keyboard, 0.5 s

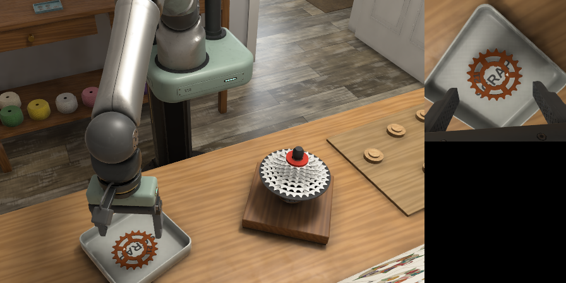R -150 646 485, 0 100 0, -100 0 5, 92. Base. Camera 711, 0 66 75, 100 0 0

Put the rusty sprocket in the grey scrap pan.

> d3 r87 w48 z12
